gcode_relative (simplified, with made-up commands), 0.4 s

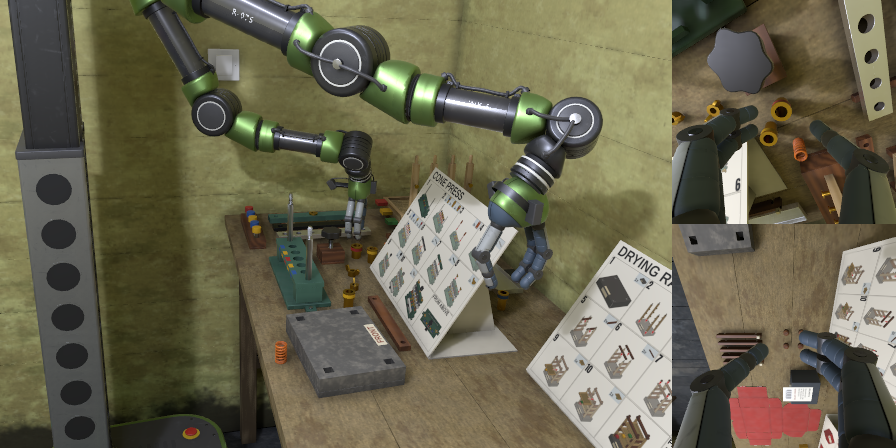R 529 -684 286, 0 0 -100, 100 0 0, 34, tips 0 -26 146, 12 25 147, -12 25 147. L 584 41 81, 0 0 -100, 58 82 0, 57, tips 0 38 146, 12 -36 147, -12 -36 147. Base. Camera -28 -1431 700, 33 87 -36, 94 -33 5

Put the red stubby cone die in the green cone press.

T1 G91 G1 X0.5 Y0.2 Z-0.1 A0.0 B0.0 C0.0 S34.6
T2 G91 G1 X0.1 Y0.3 Z-0.4 A0.0 B0.0 C0.0 S57.1
